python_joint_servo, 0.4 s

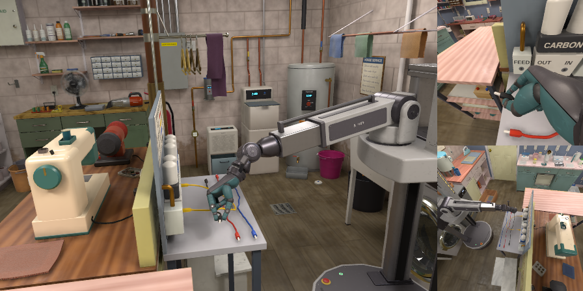R joints -19 81 137 26 -39 24, 728 337 92, -5 65 -76, 99 -6 -11, 0, tips 15 38 122, 16 62 122, 7 32 73, -8 29 67, -17 31 59. Torso joints 699. Base. Camera 727 1209 591, 0 -96 -30, -100 1 -4
arm.servo_j([-0.336, 1.421, 0.137, 0.451, -0.676, 0.427])
arm.gripper.move(0.000)
arm.move_thumb(0.015, 0.038, 0.122)
arm.move_index(0.016, 0.062, 0.122)
arm.move_middle(0.007, 0.032, 0.073)
arm.move_ring(-0.008, 0.029, 0.067)
arm.move_little(-0.017, 0.031, 0.059)
torso.move(0.699)
base.move(0.000, 0.000, 0.000)

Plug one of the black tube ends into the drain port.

arm.servo_j([-0.366, 1.431, 0.098, 0.023, -0.599, 0.983])
arm.move_thumb(0.018, 0.055, 0.116)
arm.move_index(0.018, 0.047, 0.119)
arm.move_middle(0.007, 0.032, 0.070)
arm.move_ring(-0.008, 0.029, 0.063)
arm.move_little(-0.017, 0.031, 0.058)
